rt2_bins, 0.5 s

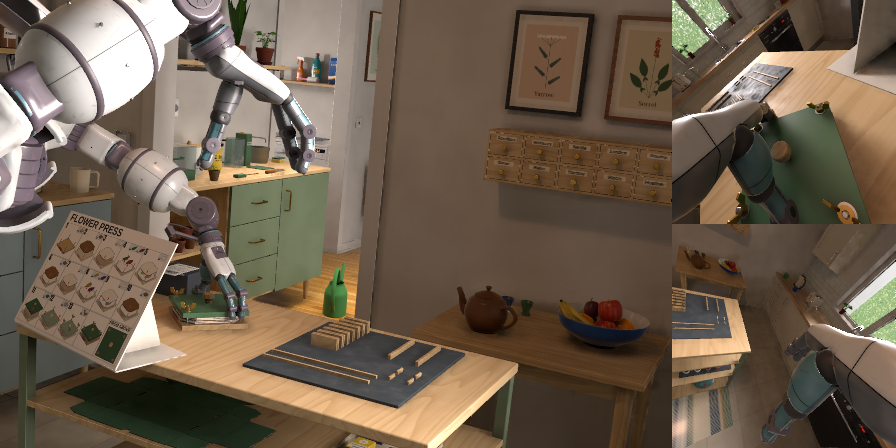R 392 -514 532, 1 -1 -100, 100 0 1, 119, tips 21 -14 152, 30 130 154, 6 130 155. L 539 362 33, -1 3 -100, -38 93 3, 119, tips 17 43 131, 30 -149 138, 8 -156 136. Base. Camera 69 -1783 687, 34 92 -18, 94 -33 8

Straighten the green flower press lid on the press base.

0 128 128 128 128 128 128 0 128 128 128 128 128 128 128 128 128 136 122 128 127 129 168 0 128 128 128 128 128 128 128 129 129 128 128 128
